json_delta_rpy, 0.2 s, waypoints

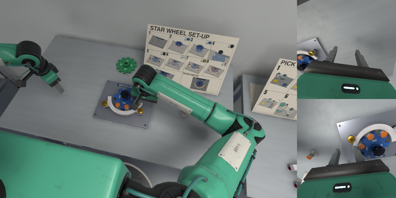R 471 -113 103, 1 -1 -100, 3 100 -1, 44. L 447 297 147, 0 0 -100, 46 89 0, 60. Base. Camera 116 -201 825, 46 10 -88, 22 -98 1

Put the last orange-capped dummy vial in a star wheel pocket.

{"right": {"position": {"x": 8.0, "y": -50.5, "z": 0.3}, "rotation": {"roll": 0.0, "pitch": 0.0, "yaw": -14.5}}, "left": {"position": {"x": 0.0, "y": 0.5, "z": -0.1}}, "base": {"forward": 0.1, "left": 0.0, "turn_left": 0.0}}
